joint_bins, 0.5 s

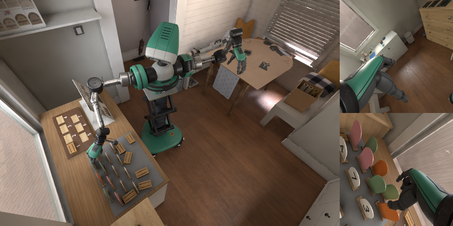R joints 38 99 -55 95 53 -55 62, 385 -659 174, -13 -17 -98, 67 -74 4, 43, tips 15 7 124, 15 87 125, 6 44 74, -10 40 66, -21 39 59. L joints 123 76 -59 99 93 -115 23, 343 392 592, 0 0 -100, -100 0 0, 96, tips 15 12 123, 21 -106 124, 4 -106 125, -13 -107 122, -28 -104 102. Torso joints 340. Base. Camera 966 -472 1268, -52 32 -79, 45 89 6

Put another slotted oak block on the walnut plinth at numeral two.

137 113 135 128 124 114 115 115 128 128 128 128 128 128 128 128 128 128 128 128 128 128 128 128 128 128 128 128 128 128 255 128 128 128 128 128 128 128 128 128 128 128 128 128 128 128 128 128 128 128
